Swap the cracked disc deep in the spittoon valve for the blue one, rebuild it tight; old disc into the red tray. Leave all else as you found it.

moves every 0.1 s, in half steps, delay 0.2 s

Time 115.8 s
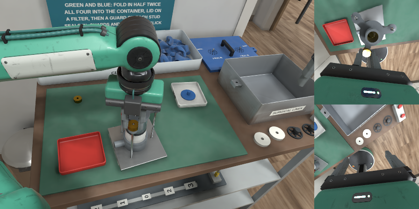C546 R616585359500600501599500487110e683552297 L497607333500600500597500526023e407564312

L498498499499388502500
L498498499499390502500e503486500
L498498499499388502500
L500498497499388502500
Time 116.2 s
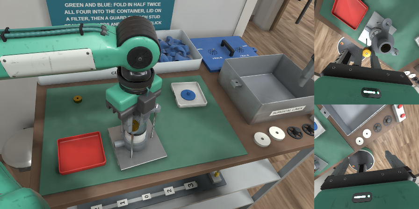C546 R616585359500600501599500487110e683552297 L497607333500600500555500584023e407562312

L500498497497390500500
L500498497497388500500e501488498
L500498497497386500500
L498498499497388500500
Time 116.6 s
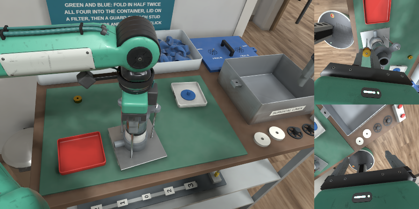C546 R616585359500600501599500487110e683552297 L497607333500600500463500593023e406560311

L498498499497390500500e501488498
L498498499497388500500
L500498497497388500500
L500498497497390500500
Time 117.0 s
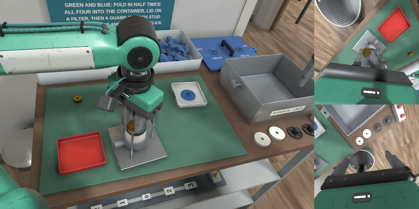C546 R616585359500600501599500487110e683552297 L497607333500600500406500534023e406558310

L498498499499390502500e503488500
L498498499499388502500
L498498499499386502500
L498498499499388502500e503486500
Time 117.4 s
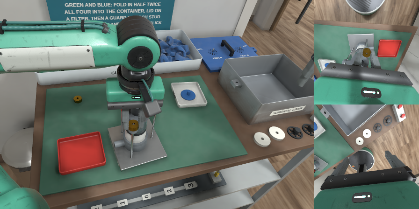C546 R616585359500600501599500487110e683552297 L497607333500600500407500462023e406556310

L498498499499388502500
L500498497499396502500
L500498497499434502500
hold
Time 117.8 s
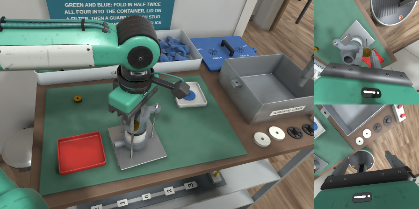C546 R616585359500600501599500487110e683552297 L497607333500600500466500406023e406554309

hold
L500498497500500500500
L500498497500500500510
L500498497500502500509
L498498499500510500500
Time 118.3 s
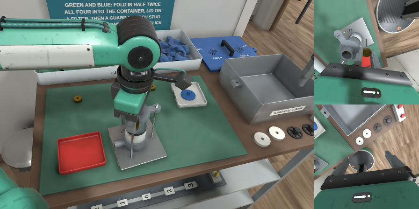C546 R616585359500600501599500487110e683552297 L497607333500600500475500403023e407554309

L500498500500548500500
L501498498500588500500e502504504
L500500497500606500500
L500498497501612498500
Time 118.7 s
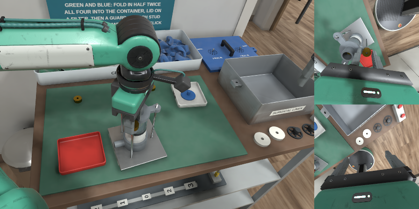C546 R616585359500600501599500487110e683552297 L497607333500600500443500418032e407555309

L500498497501612498500e502508504
L500498497503612500500
L501498498503610500500
L501500498501612498500e503510505
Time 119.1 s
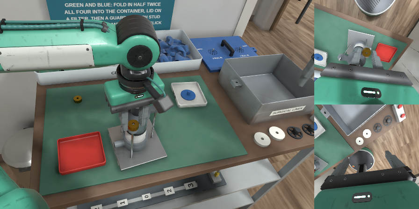C546 R616585359500600501599500487110e683552297 L497606333500600500402500478032e406557310

L500500497500612500500
L500498497502612501500
L500498497503612500500e502510504
L501498498501610498500
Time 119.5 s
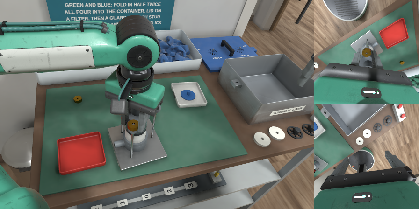C546 R616585359500600501599500487110e683552297 L497607333500600500419500559032e407559311

L500498497501612498500
L498498499503612500500e503504503
L498500499503610500500
L501498498502610501500
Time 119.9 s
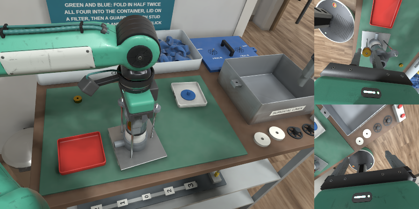C546 R616585359500600501599500487110e683552297 L497607333500600500501500600032e406561311

L501498498500612500500
L501498498501612498500e505506504
L500500497501612498500
L500498497503612500500
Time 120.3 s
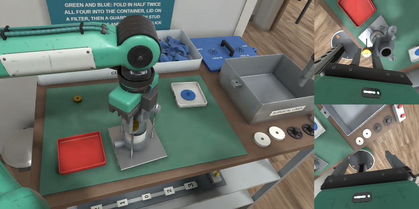C546 R616585359500600501599500487110e683552297 L497607333500600500575500566032e407563312

L500498497503612500500e500508503
L500498497501612498500
L500498497500612500500
L500500497502610501500e503506505
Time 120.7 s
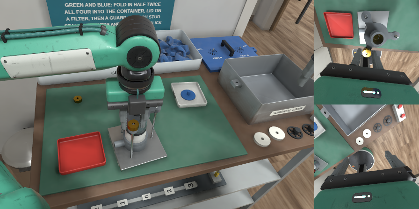C546 R616585359500600501599500487110e683552297 L497607333500600500600500498032e407565312

L501498498501612498500
L501498498501604498481
L500498497501564498500
L500498497500512500500
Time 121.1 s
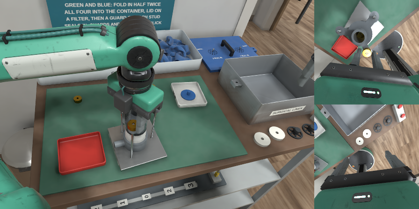C546 R616585359500600501599500487110e683552297 L497606333500600500565500424032e407567313

L498498499500454500500
L498498499500410500500e500488497
L498498499499392502500
L498498499499388502500
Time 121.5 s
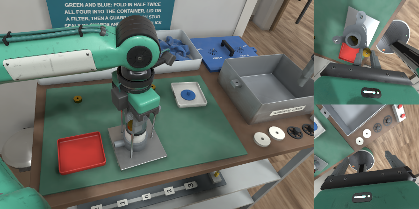C546 R616585359500600501599500487110e683552297 L497607333500600500570500428023e407566312

L498498499499388502500
L498498499499388502500e498488499
L498498499499388502500
L498498499499388502500
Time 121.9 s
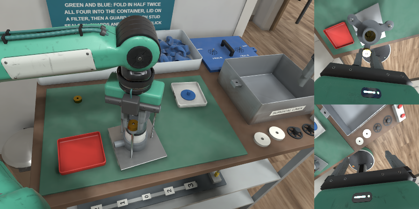C546 R616585359500600501599500487110e683552297 L497607333500600500600500504023e407564312

L498498499497388500500e501490498
L498498499497388500500
L498498499499388502500
L498498499499390502500e504488501
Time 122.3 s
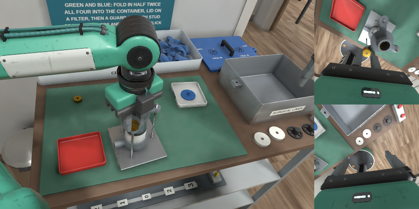C546 R616585359500600501599500487110e683552297 L497606333500600500563500578023e406562311

L498498499499388502500
L498498499499388502500
L498498499497390500500e503490500
L498498499497388500500
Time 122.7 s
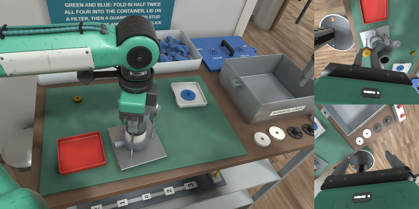C546 R616585359500600501599500487110e682552297 L497606333500600501473499596023e406561311

L500498497497388500500
L500498497497390500500e503488500
L500498497497388500500
L500498497497390500500
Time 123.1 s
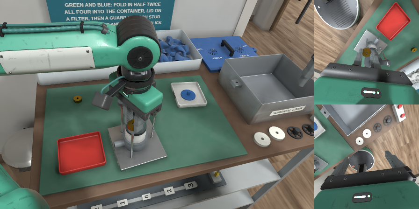C546 R616585359500600501599500487110e683552297 L497606333500600501415500553023e407558310

L500498497497386500500
L500498497498386499500e503488497
L500498497500390500500
L500498497499388502500
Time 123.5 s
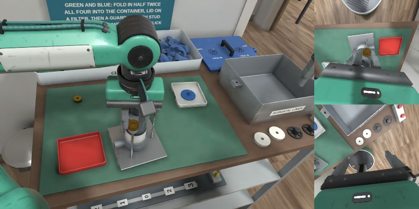C546 R616585359500600501599500487110e683552297 L497606333500600500408500462023e407556310

L500498497497388500500e503490500
L500498497497398500500
L500498497499436502500
L500498497500476500500
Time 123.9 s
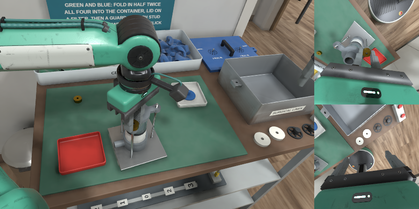C546 R616585359500600501599500487110e683552297 L497606333500600500457500410023e406554309

hold
hold
L501496498500502500510
L501496498500510500509
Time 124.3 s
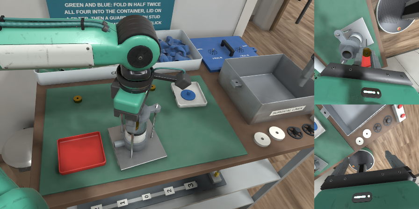C546 R616585359500600501599500487110e683552297 L497606333500600500475500403023e406554309

L500496497500548500500
L500498497500590500500e502504504
L498500499503608500500
L500500497503612500500
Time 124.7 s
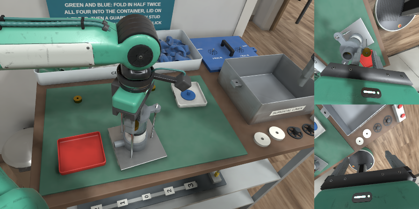C546 R616585359500600501599500487110e683552297 L497606333500600500452500412032e407554309

L500500497500610500500
L501498498500612500500e503504505
L501498498501610498500
L500498497503612500500
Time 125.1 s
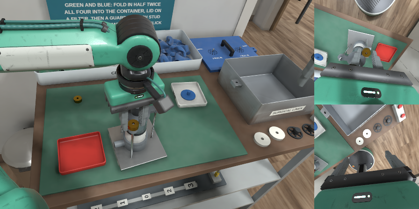C546 R616585359500600501599500487110e683552297 L497606333500600500403500478032e407557310

L500500497503610500500
L500498497500612500500e503506505
L500498500500610500500
L501498498503612500500
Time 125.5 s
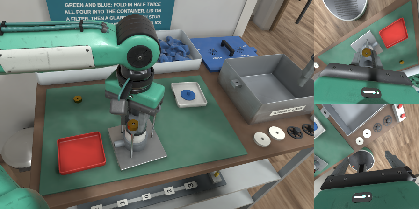C546 R616585359500600501599500487110e683552297 L497606333500600500425500566032e406559311

L500500497503614500500e502510504
L500500497503612500500
L500498497501610498500
L500498497500612500500e503508505
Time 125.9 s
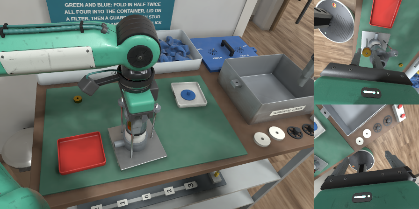C546 R616585359500600501599500487110e683552297 L497606333500600500500500600032e407561311

L500498500502610501500
L501498498503612500500
L500500497501612498500e499510502
L500500497501612498500
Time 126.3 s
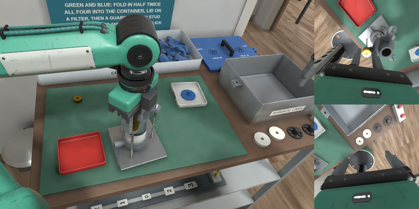C546 R616585359500600501599500487110e683552297 L497606333500600500568500574032e407563312

L500500497500612500500
L500498497502610501500e503506505
L501498498501610498500
L501498498501610498500
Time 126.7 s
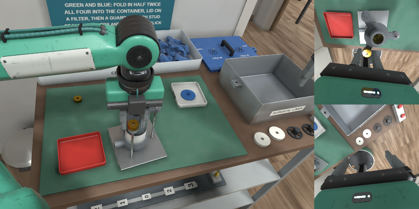C546 R616585359500600501599500487110e683552297 L497606333500600500600500498032e407565312

L500498497501612498500e505508504
L500498497501604498481
L500500497501562498500
L500500497500512500500
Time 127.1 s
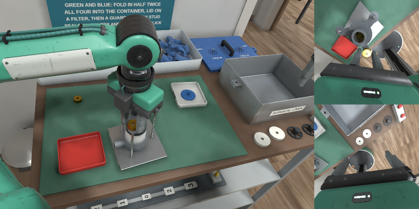C546 R616585359500600501599500487110e683552297 L497606333500600500565500424032e407567313

L500498500500456500500
L500498500499410502500e500490500
L500498500499390502500
L500498500499386502500
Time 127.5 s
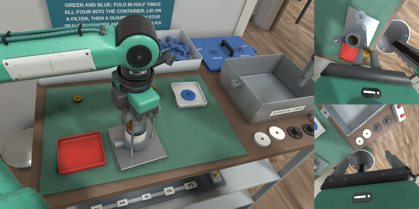C546 R616585359500600501599500487110e683552297 L497606333500600500569500428023e407566313

L500498500499386502500e500490500
L498498499499388502500
L498498499500388500500
L498498499499388502500e501486498
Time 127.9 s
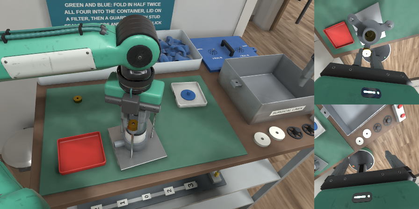C546 R616585359500600501599500487110e682552297 L497606333500600500600500504023e407564312

L498498499499386502500
L498498499499386502500
L498498499499386502500
L498498499499386502500e504488501
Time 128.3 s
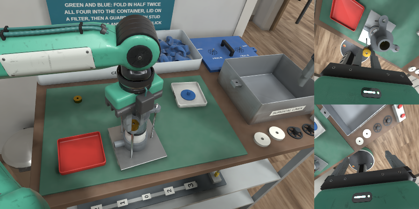C546 R616585359500600501599500487110e683552297 L497606333501600500563500577023e407562311

L498498499497386500500
L498498499497386500500
L498498499497388500500e503488500
L498498499497388500500
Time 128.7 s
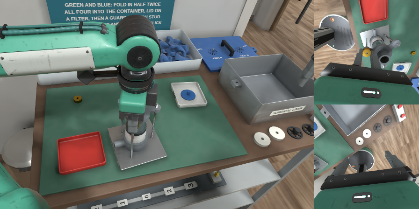C546 R616585359500600501599500487110e683552297 L497606333501600501473499596023e406561311

L498498499497388500500
L500498497497388500500
L500498497497386500500e501486498
L500498497497388500500
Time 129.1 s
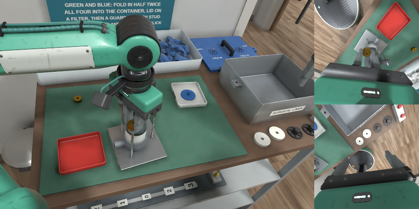C546 R616585359500600501599500487110e683552297 L497606333500600501415500553023e407559311

L500498497497390500500
L500498497497390500500
L500498497497388500500e500488497
L500498497500386500500
